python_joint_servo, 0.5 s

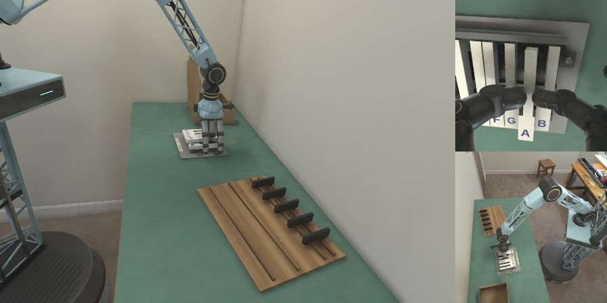R joints -32 50 3 93 3 36 92, 650 418 61, -3 7 -100, 49 -87 -7, 5, tips 0 -17 159, 30 95 176, 0 11 160, -30 94 176. Torso joints 578. Base. Camera 879 -593 555, -12 87 -47, 98 18 10
arm.servo_j([-0.554, 0.879, 0.049, 1.630, 0.058, 0.622, 1.599])
arm.gripper.move(0.005)
arm.move_thumb(0.000, -0.017, 0.159)
arm.move_index(0.030, 0.095, 0.176)
arm.move_middle(0.000, 0.011, 0.160)
arm.move_ring(-0.030, 0.094, 0.176)
torso.move(0.578)
base.move(0.000, 0.000, 0.000)

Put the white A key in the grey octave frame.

arm.servo_j([-0.555, 0.886, 0.049, 1.628, 0.059, 0.617, 1.598])
arm.gripper.move(0.000)
arm.move_thumb(0.000, -0.009, 0.154)
arm.move_middle(0.000, -0.001, 0.153)
